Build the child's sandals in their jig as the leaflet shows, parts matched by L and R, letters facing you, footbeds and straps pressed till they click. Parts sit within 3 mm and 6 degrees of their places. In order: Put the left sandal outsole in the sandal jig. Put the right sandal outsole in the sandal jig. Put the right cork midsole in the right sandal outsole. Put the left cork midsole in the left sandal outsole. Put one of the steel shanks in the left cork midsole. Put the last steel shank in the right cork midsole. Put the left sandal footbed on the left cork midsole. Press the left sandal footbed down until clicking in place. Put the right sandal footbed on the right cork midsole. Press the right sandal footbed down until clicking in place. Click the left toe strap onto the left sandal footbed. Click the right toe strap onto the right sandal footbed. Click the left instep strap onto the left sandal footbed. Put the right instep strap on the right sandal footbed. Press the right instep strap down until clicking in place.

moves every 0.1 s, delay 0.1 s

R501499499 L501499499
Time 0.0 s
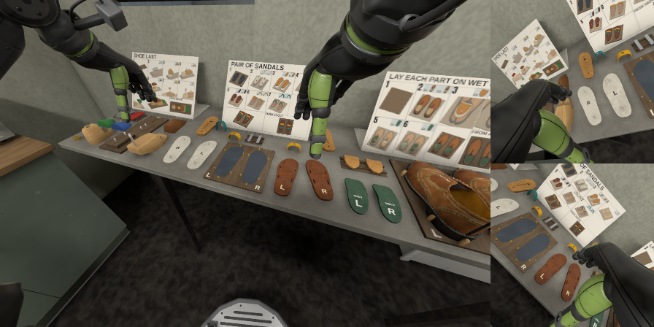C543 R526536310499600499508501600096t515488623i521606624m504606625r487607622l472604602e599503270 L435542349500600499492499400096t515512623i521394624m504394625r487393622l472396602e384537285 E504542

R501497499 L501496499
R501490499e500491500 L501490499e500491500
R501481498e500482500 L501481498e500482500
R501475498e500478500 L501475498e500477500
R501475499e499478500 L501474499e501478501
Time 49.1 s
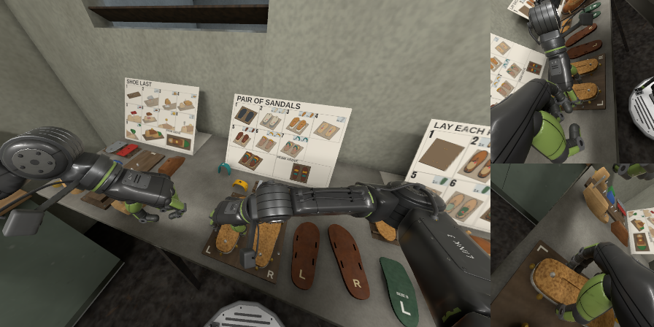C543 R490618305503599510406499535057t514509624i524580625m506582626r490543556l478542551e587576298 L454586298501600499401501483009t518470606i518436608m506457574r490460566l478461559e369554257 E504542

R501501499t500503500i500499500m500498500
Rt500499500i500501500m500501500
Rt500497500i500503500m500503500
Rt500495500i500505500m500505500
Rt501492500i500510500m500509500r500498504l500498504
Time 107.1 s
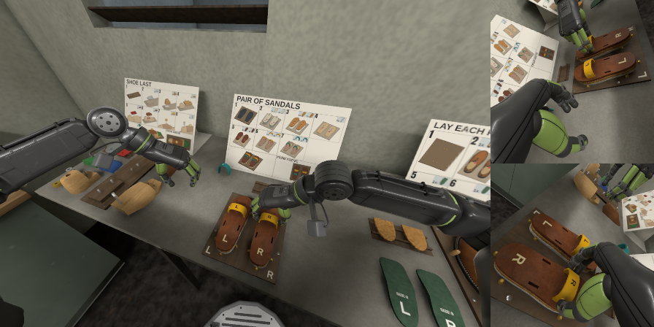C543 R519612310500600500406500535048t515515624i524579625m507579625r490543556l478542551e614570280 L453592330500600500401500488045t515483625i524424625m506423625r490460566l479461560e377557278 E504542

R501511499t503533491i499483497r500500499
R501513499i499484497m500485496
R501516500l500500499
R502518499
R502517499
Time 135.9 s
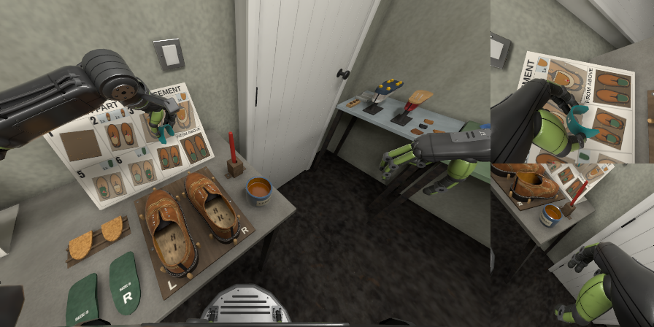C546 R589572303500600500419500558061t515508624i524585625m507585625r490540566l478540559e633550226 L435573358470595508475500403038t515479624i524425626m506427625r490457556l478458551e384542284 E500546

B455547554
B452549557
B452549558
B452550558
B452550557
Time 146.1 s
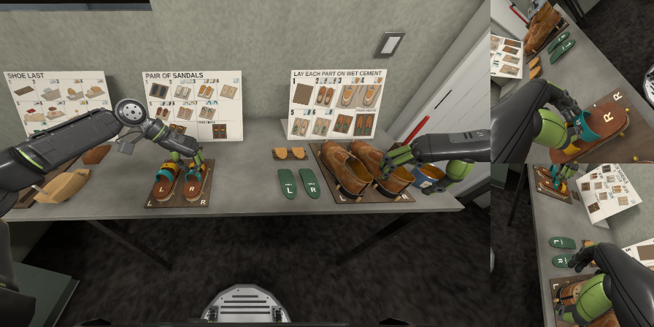C546 R590573304500600500419500558061t515508624i524585625m507585625r490540566l478540559e633551227 L455600341501600501400501497011t514467624i524439626m506443624r490460562l479460556e384558286 E500546

hold
L498514499
L498517499
L497517499
hold
hold
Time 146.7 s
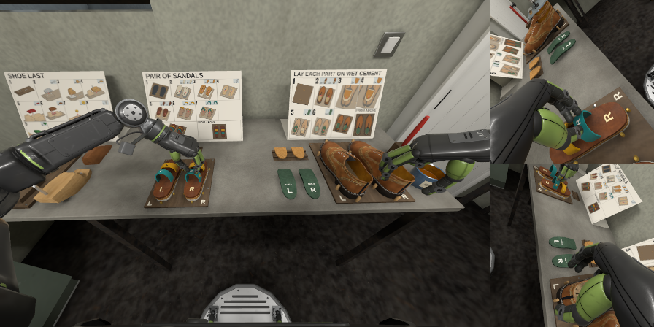C546 R590573304500600500419500558061t515508624i524585625m507585625r490540566l478540559e633551228 L455600342501600501400501497011t514467624i524439626m506443624r490459560l478459554e384558286 E500546

L497502499t501493498i499504499r500499500e498496498
L496486499t501495498i499503499m500498500r500500501l501500501
L490466498t501500500i500501500m500496501r500501504l500500502
L482453495t500507501i501496500m500495501r500501505l501502503
L470457492r500500505l501502503
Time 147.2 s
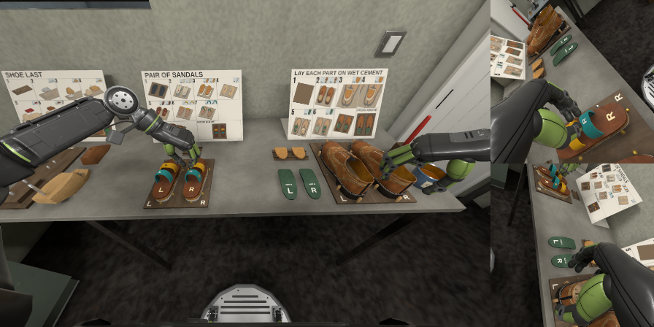C546 R590572304500600499419500558061t515508624i524585625m507585625r490540566l478540559e633550226 L452591340500600500400500497008t515464623i523441625m506440624r490460562l479460556e384554284 E500546

L460465491500499500500t500504501r500500502l500501503
L453475491r500500501l500500502e486491479
L451484491e486492477
L459492492l500500501e489497481
L470496494
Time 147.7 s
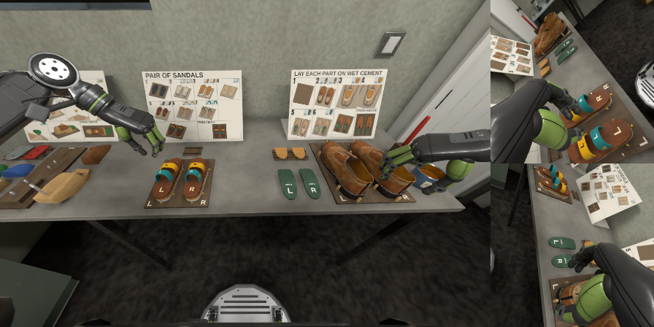C546 R590573304500600500419500558061t515508624i524585625m507585625r490540566l478540559e634550227 L429576336501600501400501496017t515469624i524437625m506438625r491460566l479461559e377549275 E500546

L482498496
L490498497
L496499498
hold
hold
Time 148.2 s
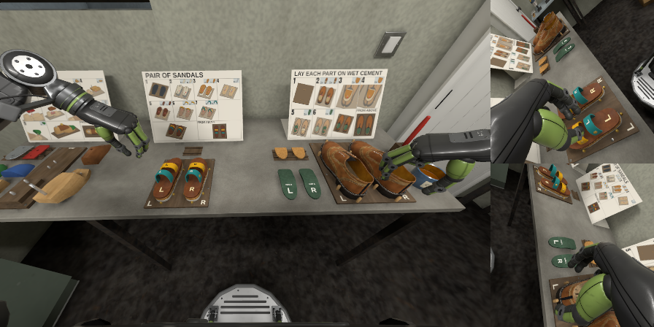C546 R590573304500600500419500558061t515508624i524585625m507585625r490540566l478540559e634550227 L422576335501600500400501497017t515469625i524437625m506438625r491460566l479461560e374549271 E500546

hold
hold
hold
hold
hold
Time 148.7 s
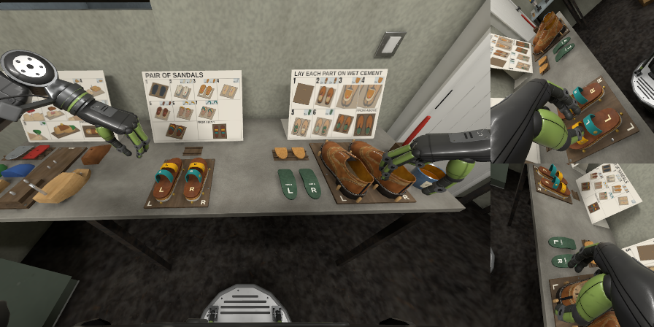C546 R590573304500600500419500558061t515508624i524585625m507585625r490540566l478540559e634550227 L422576335500600500400500497017t515469625i524437625m506438625r491460566l479461560e374549271 E500546

hold
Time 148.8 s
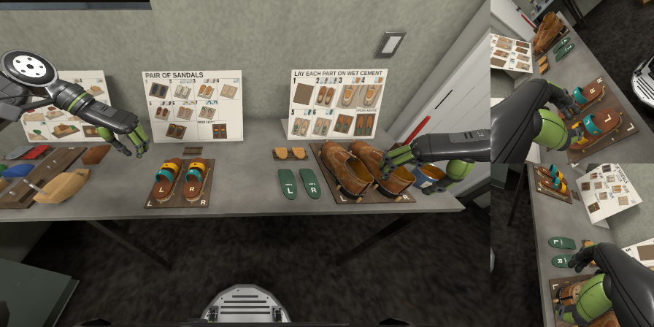C546 R590573304500600500419500558061t515508624i524585625m507585625r490540566l478540559e634550227 L422576335500600500400500497017t515469625i524437625m506438625r491460566l479461560e374549271 E500546

L499499499
done
